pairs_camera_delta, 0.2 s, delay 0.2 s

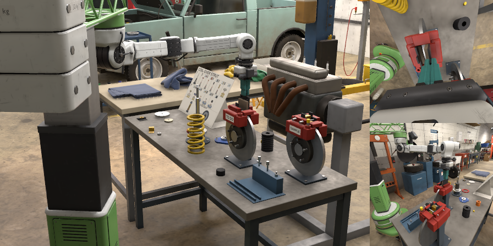R 270 -137 2169, 2 95 32, 89 -16 42, 5. Base. Camera 1665, -2 -95 -32

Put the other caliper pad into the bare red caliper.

position x=+1 y=+31 z=+9 rotation rx=+0.2 ry=+0.0 rz=+0.0 grip=-5 | base forward=+0 left=+0 turn_left=+0.0
